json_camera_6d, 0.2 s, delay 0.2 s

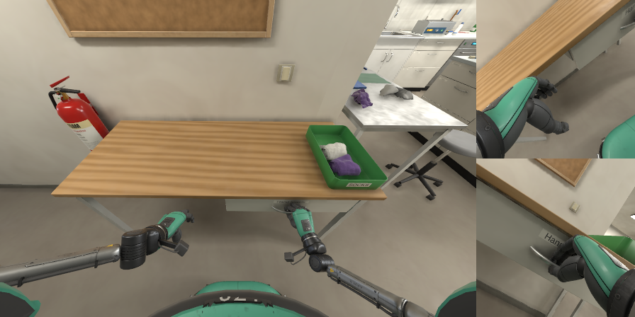R 219 229 702, -17 -4 98, -5 -100 -5, 0, tips 15 36 125, 23 51 124, 5 46 121, -12 48 121, -27 53 109. L -185 263 568, 11 69 72, -15 72 -68, 72, tips 15 -3 125, 21 -90 126, 4 -91 125, -12 -91 122, -28 -93 108. Base. Head 0 43. Camera 1383, 0 -70 -72
{"right": {"position": [0.219, 0.229, 0.702], "rotation": [-0.984, 0.057, -0.170, -0.049, -0.997, -0.053], "gripper": 0.000, "thumb": [0.015, 0.036, 0.125], "index": [0.023, 0.051, 0.124], "middle": [0.005, 0.046, 0.121], "ring": [-0.012, 0.048, 0.121], "little": [-0.027, 0.053, 0.109]}, "left": {"position": [-0.185, 0.263, 0.568], "rotation": [0.983, 0.031, -0.180, -0.146, 0.723, -0.675], "gripper": 0.072, "thumb": [0.015, -0.003, 0.125], "index": [0.021, -0.090, 0.126], "middle": [0.004, -0.091, 0.125], "ring": [-0.012, -0.091, 0.122], "little": [-0.028, -0.093, 0.108]}, "base": [0.000, 0.000, 0.000], "head": [-0.001, 0.751]}

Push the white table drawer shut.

{"right": {"position": [0.219, 0.230, 0.696], "rotation": [-0.984, 0.058, -0.171, -0.050, -0.997, -0.052], "gripper": 0.018, "thumb": [0.015, 0.030, 0.124], "index": [0.021, 0.062, 0.125], "middle": [0.004, 0.067, 0.125], "ring": [-0.012, 0.062, 0.121], "little": [-0.027, 0.065, 0.109]}, "left": {"position": [-0.185, 0.263, 0.567], "rotation": [0.983, 0.031, -0.180, -0.146, 0.723, -0.675], "gripper": 0.072, "thumb": [0.015, -0.003, 0.125], "index": [0.021, -0.091, 0.126], "middle": [0.004, -0.091, 0.125], "ring": [-0.012, -0.091, 0.122], "little": [-0.027, -0.092, 0.109]}, "base": [0.000, 0.000, -0.001], "head": [-0.001, 0.751]}
